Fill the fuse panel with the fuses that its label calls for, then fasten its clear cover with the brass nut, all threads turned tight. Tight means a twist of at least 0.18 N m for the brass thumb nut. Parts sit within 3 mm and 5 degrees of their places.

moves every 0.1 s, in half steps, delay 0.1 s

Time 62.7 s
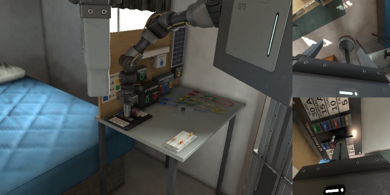C522 R479654554500600500578500438004e515534561 L484522322500600500474500597110e547447314

R500526500
R500534500
R500538500
R500538500
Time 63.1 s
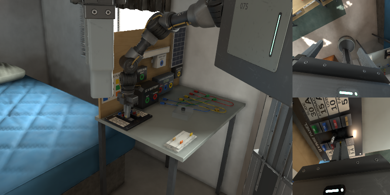C522 R479655554500600501578501437004e514535560 L485522321500600500474500597110e547447314

R500532500
R500514500
R500500500
R500496500
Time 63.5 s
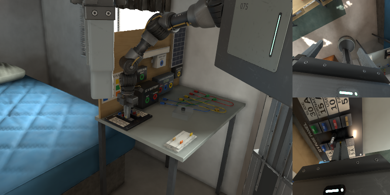C522 R479656554500600501578501437004e514536560 L485523322500600500474500597110e547448314

hold
hold
hold
R500496500500500500512
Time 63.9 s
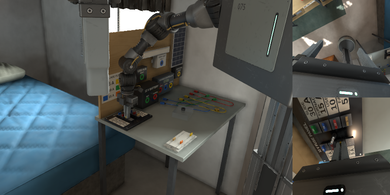C522 R479656554500600500578500438004e515535561 L484522322500600500474500597110e547448314

hold
hold
hold
R504494498
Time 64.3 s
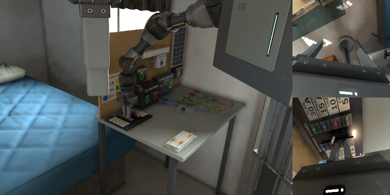C522 R479655554500600500578500438016e515535561 L484522322500600500474500597110e547447314

R506470495
R516448488
R545454465
R573474440e530472526
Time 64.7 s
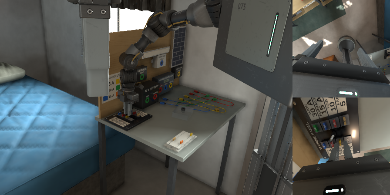C522 R481649552500600500578500438016e517531564 L484522322500600500474500597110e547447314

R590490428e521484516
R589496426
R589502426
R587504427
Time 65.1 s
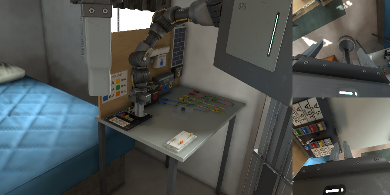C522 R500646537500600500578500438016e523527568 L485522322500600500474500597110e547447314

R587502427
R592502427
R591502425
R589504426
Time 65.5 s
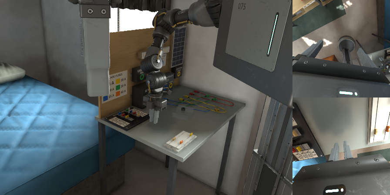C522 R516646523500600500578500438016e523531567 L484522322500600500474500597110e547447314

R587510427e478552468
R582520434e477560462
R556536455
R529550477
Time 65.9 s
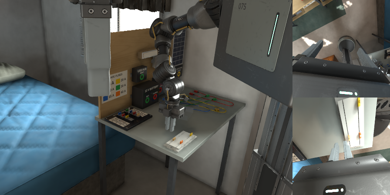C522 R537649507500600500578500438016e519545560 L484522322500600500474500597110e547448314

R510546493
R502532499
R500516500
hold
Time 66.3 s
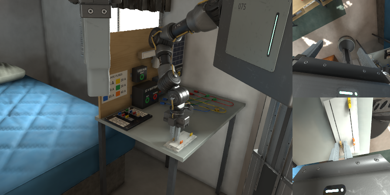C522 R539657506500600500578500438016e519550557 L484522322500600500474500597110e547448314

hold
hold
R500500500500500500484
hold
hold
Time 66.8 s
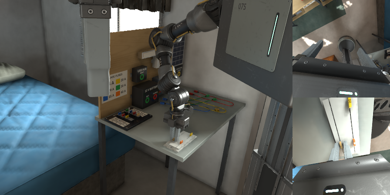C522 R539658505500600500578500438014e519550557 L484522322500600500474500597110e547448314

hold
R500494500
R500474500
R495450503
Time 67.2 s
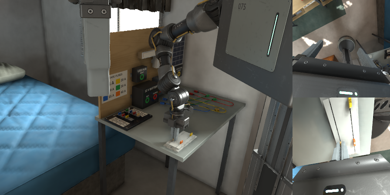C522 R539658505500600500578500438004e519550557 L484522322500600500474500597110e547448314

R474440519
R451446541
R432466557
R420486565
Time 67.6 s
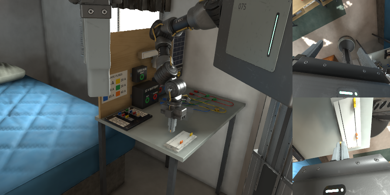C522 R533647510500600500578500438004e520540563 L484522322500600500474500597110e547448314

R416498569
R414498570
R416498569
R416498569e498474505
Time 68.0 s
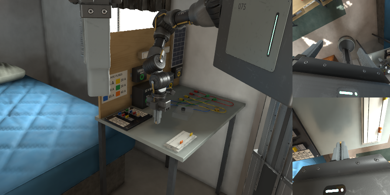C522 R513645526501600500578499438004e524529569 L484522322500600500474500597110e547448314

R416498569
R414498570
R417502568
R424508563
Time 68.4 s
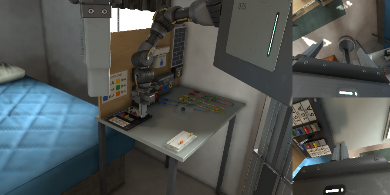C522 R496644540501600500578499438004e522526568 L484522322500600500474500597110e547447314

R440522546
R463532529
R485534514
R497526504
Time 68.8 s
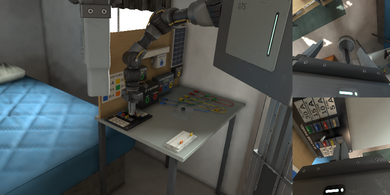C522 R485649549501600500578499438004e518529565 L484522322500600500474500597110e547447314

R502514499
hold
hold
R503504501
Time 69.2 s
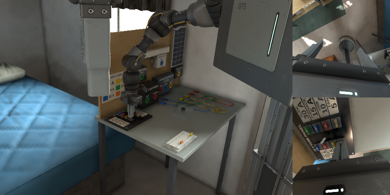C522 R484652549500600500578500438004e517532564 L484522322500600500474500597110e547447314

R503510501
R503514501
R500516500
R500518500
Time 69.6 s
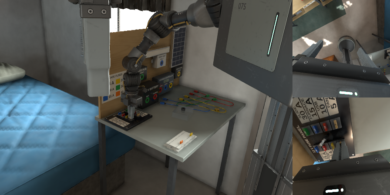C522 R485654549500600500578500438004e517533563 L484522322500600500474500597110e547447314

R500526500
R500534500
R501538502
R501534502
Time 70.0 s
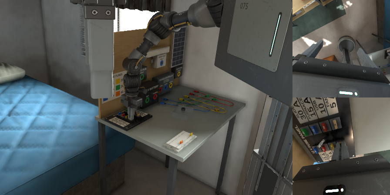C522 R485656549500600501578501437004e516535562 L485522321500600500474500597110e547447314

R501532502
R501516502
R501500502
R501498502
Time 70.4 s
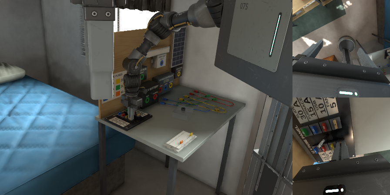C522 R485656549500600500578500438004e517534562 L484523322500600500474500597110e547448314

hold
hold
hold
R501496502500500500521
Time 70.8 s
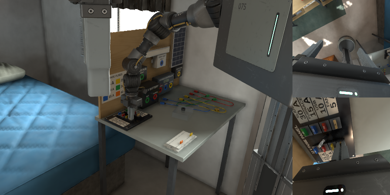C522 R485656549500600500578500438004e517534562 L485522322500600500474500597110e547447314

hold
hold
R502498499
hold
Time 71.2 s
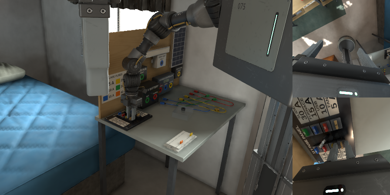C522 R485655550500600500578500438025e517534563 L484522322500600500474500597110e547447314

hold
R500496500
R500474500
R505448496500498500500e511458519
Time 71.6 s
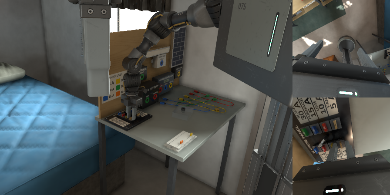C522 R485654549501600500578499438025e517534563 L484522322500600500474500597110e547447314

R521430483500492500500e525450528
R542428473500486500500
R569450487500478500500
R589478510500472500500
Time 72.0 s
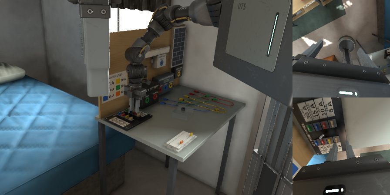C522 R491641546500600500583500444025e522525568 L484522322500600500474500597110e547447314

R598496533500468500500
R597502544499468498500
R595504550499468498500
R592504549500468500500
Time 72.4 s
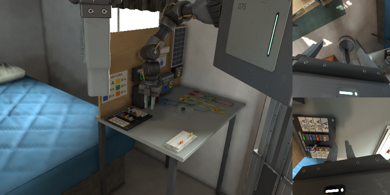C522 R511640553500600500593500464025e535519575 L484522322500600500474500597110e547447314

R592502549500470500500
R595502550500468500500
R592502549498468501500
R590504550500468500500
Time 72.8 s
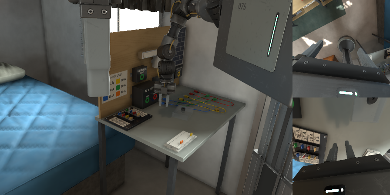C522 R531640564500600500599500487025e545512579 L484522322500600500474500597110e547447314

R591506552500470500500
R588512549500470500500
R582520545500470500500
R571530537500472500500
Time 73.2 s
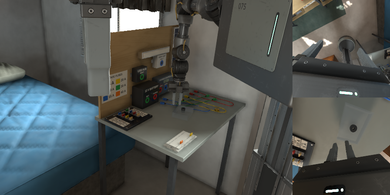C522 R549642574500600500600500509025e549509580 L484522322500600500474500597110e547447314

R553532528500480500500
R534526519500486500500
R515514508
hold
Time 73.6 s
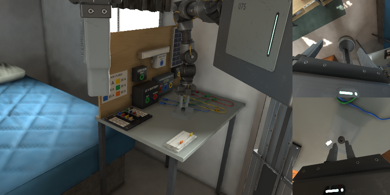C522 R559648580500600500597500523025e546516579 L484522322500600500474500597110e547447314

hold
hold
R500504504500500500519
R497510508
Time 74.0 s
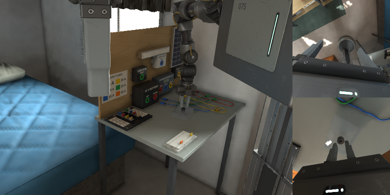C522 R560648580500600500597500523025e545517579 L484522322500600500474500597110e547447314

R499518507
R499524503
R500522500
R500514500
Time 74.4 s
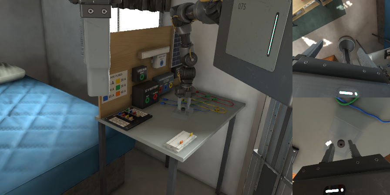C522 R559653581500600500597500523044e544521578 L484522322500600500474500597110e547447314

hold
hold
hold
R500500500500500500475
hold
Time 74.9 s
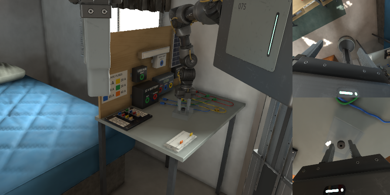C522 R559654581500600500597500523044e543523577 L484522322500600500474500597110e547447314

hold
hold
hold
hold
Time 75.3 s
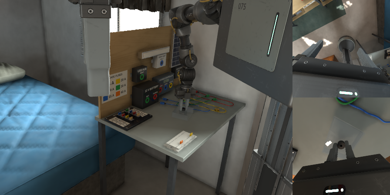C522 R559654581500600500597500523023e543523577 L484522322500600500474500597110e547447314

R502488499
R502470499500504500494
R498450501500512500500
R496438497500524500500e526432512 Le498500501
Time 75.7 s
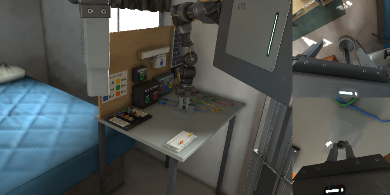C522 R559648581500600500598500519023e546517579 L484522322500600500474500597110e547447314

R487438491500534500500e524432508
R474444483500536500500
R454460473501538502500
R448476470500538500500
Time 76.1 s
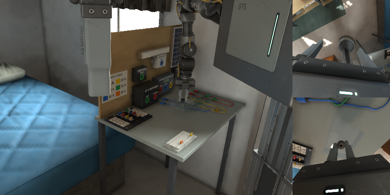C522 R555637579500600500600500497023e549506580 L485522322500600500474500597110e547448314

R442488468500536500500
R442494466498536501500
R441494469500536500500
R440496467500536500500
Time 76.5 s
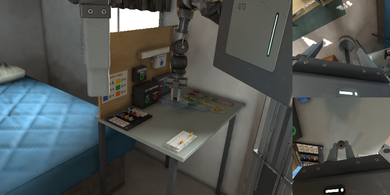C522 R542635571500600500594500467023e550503580 L484522322500600500474500597110e547448314

R442496466500536500500
R442496466500538500500
R442494466500538500500
R440494467500536500500
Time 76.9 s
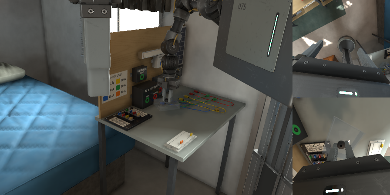C522 R529634564500600500582500442023e548506580 L484522322500600500474500597110e547448314

R442496466500536500500
R440496467500538500500
R438496472500538500500
R436496478500536500500
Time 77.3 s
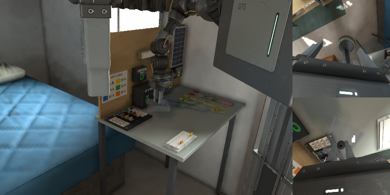C522 R518633558501600500566500425023e544510579 L484522322500600500474500597110e547448314

R435496485501536502500
R435498494501536502500
R431500500500538500500
R433500508500538500500
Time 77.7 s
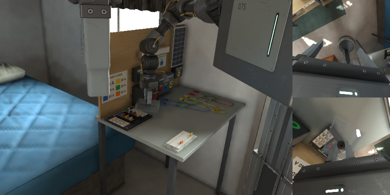C522 R502633555500600500540500408023e537517576 L484522322500600500474500597110e547448314

R436500515500536500500
R436502520501536502500
R434504520501536502500
R440508522500536500500
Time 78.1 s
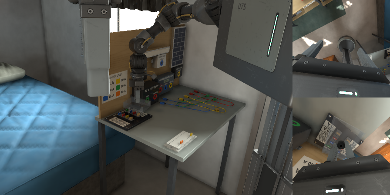C522 R490633558500600500517500402023e533520574 L484522322500600500474500597110e547448314

R449520518500528500500e461524479
R468538511501514502500e468528480
R485542505
R499536503
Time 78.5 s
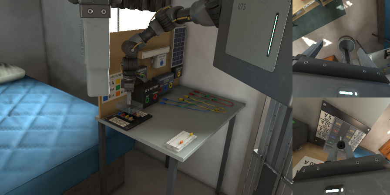C522 R481639561500600500501500400023e526526570 L484522322500600500474500597110e547448314

R502520499500500500500
R502508499
hold
hold
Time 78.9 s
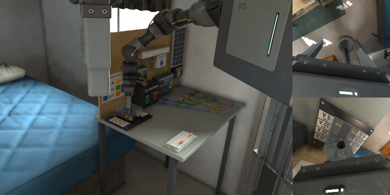C522 R481643562500600500501500400023e524529568 L484522322500600500474500597110e547447314

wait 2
R501500502
R501504502
R502510499
R502518499
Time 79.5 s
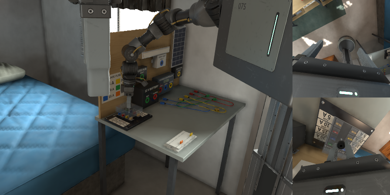C522 R481643562500600500501500400023e524530568 L484522322500600500474500597110e547447314

R502522499
R500524500
R500522500
R500518500
